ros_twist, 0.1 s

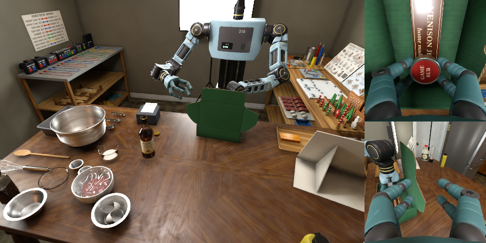R 560 -187 1144, 46 85 -25, 89 -45 10, 46, tips 19 -31 131, 19 31 131, -19 31 131, -19 -31 131. L 494 52 941, 0 1 -100, -100 1 0, 41, tips 19 28 131, 19 -29 131, -19 -29 131, -19 29 131. Base. Camera 1423 59 1581, -79 -24 -56, -29 96 -1

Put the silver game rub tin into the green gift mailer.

right_twist: {linear: {x: 0.000, y: 0.000, z: 0.000}, angular: {x: 0.00, y: 0.00, z: 0.00}}
right_gripper: {position: 0.046}
right_thumb: {thumb_x: 0.000, thumb_y: 0.000, thumb_z: 0.000}
right_index: {index_x: 0.000, index_y: 0.000, index_z: 0.000}
right_middle: {middle_x: 0.000, middle_y: 0.000, middle_z: 0.000}
right_ring: {ring_x: 0.000, ring_y: 0.000, ring_z: 0.000}
left_twist: {linear: {x: 0.003, y: 0.006, z: -0.005}, angular: {x: 0.00, y: 0.00, z: 0.00}}
left_gripper: {position: 0.026}
left_thumb: {thumb_x: 0.000, thumb_y: 0.000, thumb_z: 0.000}
left_index: {index_x: 0.000, index_y: 0.000, index_z: 0.000}
left_middle: {middle_x: 0.000, middle_y: 0.000, middle_z: 0.000}
left_ring: {ring_x: 0.000, ring_y: 0.000, ring_z: 0.000}
cmd_vel: {linear: {x: 0.000, y: 0.000}, angular: {z: 0.00}}
